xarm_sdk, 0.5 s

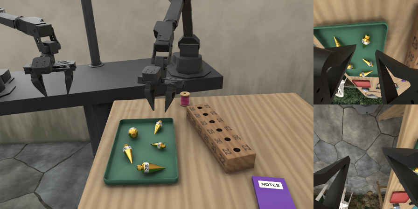R 403 -97 136, 3 -2 -100, 1 100 -2, 66. L 488 233 76, 24 -15 -96, 52 86 0, 40. Camera 1200 108 458, -88 14 -45, 19 98 -5
right.set_servo_cartesian([403.1, -96.7, 136.0, -178.6, 1.5, 179.7])
right.set_gripper_position(850)
left.set_servo_cartesian([488.2, 232.8, 76.1, -179.8, 16.2, 149.0])
left.set_gripper_position(515)

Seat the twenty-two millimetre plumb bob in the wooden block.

right.set_servo_cartesian([403.0, -96.5, 135.9, -178.7, 1.5, 179.7])
left.set_servo_cartesian([494.9, 230.8, 39.5, -180.5, 15.7, 148.5])
